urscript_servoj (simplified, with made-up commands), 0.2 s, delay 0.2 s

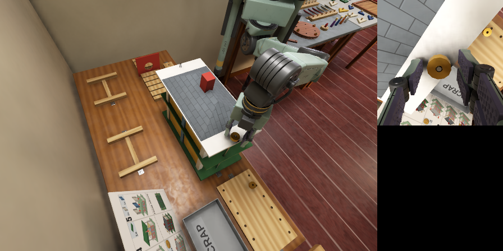R joints -30 111 75 64 77 112 153, 810 -49 302, 0 0 -100, 21 98 0, 44. Torso joints 610. Base. Camera 1119 -164 771, -54 -7 -84, -23 97 7
servoj([-0.5182, 1.9363, 1.3137, 1.1191, 1.3403, 1.9481, 2.6649])
rq_move(161)
set_torso([0.610])
set_base([0.000, 0.000, 0.0000])

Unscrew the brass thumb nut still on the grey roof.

servoj([-0.5200, 1.9320, 1.3153, 1.1245, 1.3418, 1.9449, 2.6668])
set_base([0.000, 0.000, -0.0001])
